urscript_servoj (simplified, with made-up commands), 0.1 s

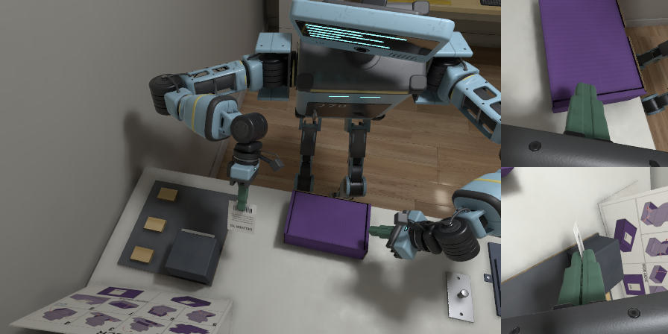R joints 135 64 -87 127 -112 86 -19, 526 -299 1015, 61 -9 -78, 78 -12 62, 0. L joints 131 27 -102 74 -36 75 -81, 547 50 954, -34 -61 -72, -88 48 1, 0. Torso joints 349. Base. Camera 924 -173 1812, -54 -12 -83, -11 99 -7
right: servoj([2.3586, 1.1244, -1.5175, 2.2179, -1.9511, 1.5009, -0.3360])
right: rq_move(255)
left: servoj([2.2779, 0.4637, -1.7823, 1.2836, -0.6294, 1.3083, -1.4107])
left: rq_move(255)
set_torso([0.349])
set_base([0.000, 0.000, 0.0000])

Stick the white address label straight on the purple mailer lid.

right: servoj([2.3875, 0.9755, -1.5334, 2.2370, -1.9217, 1.5666, -0.1779])
left: servoj([2.2818, 0.4651, -1.7810, 1.2856, -0.6288, 1.3092, -1.4084])
set_torso([0.348])
set_base([0.000, 0.000, -0.0001])
